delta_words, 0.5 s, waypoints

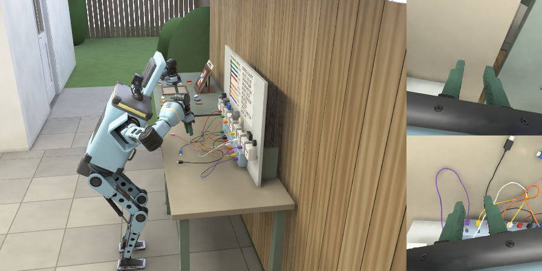R -76 908 2082, 19 98 11, -50 0 86, 30. L -193 908 2839, 20 98 3, -14 0 99, 30. Base. Camera 1160, 0 41 91, 100 0 0

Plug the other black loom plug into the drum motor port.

R right 1 near 1 L right 1 near 1 tipaway 0 B502468500
